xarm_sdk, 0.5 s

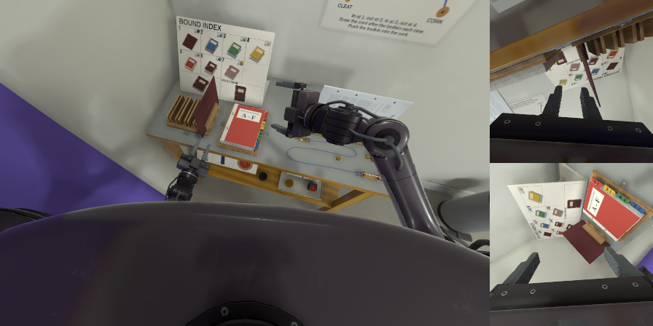R 502 -65 280, 67 56 -50, -60 0 -80, 110. L 471 195 74, 98 -21 -1, 20 88 42, 30. Base. Camera 114 4 706, 42 3 -91, 8 -100 0
right.set_servo_cartesian([502.3, -65.2, 280.1, -122.0, 19.7, -62.0])
right.set_gripper_position(850)
left.set_servo_cartesian([470.7, 194.9, 74.3, 92.0, 65.1, 79.4])
left.set_gripper_position(234)
base.move(0.0, 0.0, 0.0)

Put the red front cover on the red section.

right.set_servo_cartesian([502.4, -64.8, 280.2, -122.0, 19.6, -62.0])
left.set_servo_cartesian([476.4, 238.4, 82.3, 83.2, 89.3, 71.9])
base.move(0.1, 0.1, 0.0)
